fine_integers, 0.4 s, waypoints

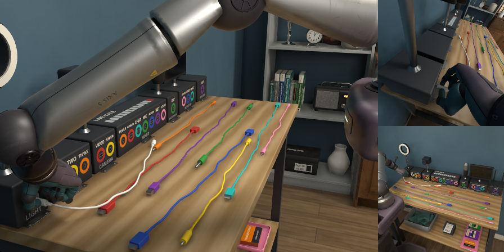R 662 279 829, 39 -1 -92, -3 -100 0, 0, tips 15 36 105, 19 56 107, 6 45 63, -10 44 56, -22 42 51. Base. Camera 185 775 1196, 33 -89 -32, -94 -35 0
66152,27938,82863,30762,-497,6214,0,1481,3607,10485,1875,5592,10747,644,4546,6258,-991,4354,5603,-2169,4220,5093,0,0,0

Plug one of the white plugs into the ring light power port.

66733,28026,83072,30779,-465,6300,37,2072,5360,9518,2293,3805,9492,645,4544,6267,-1024,4298,5531,-2126,4219,5097,10,-8,-3
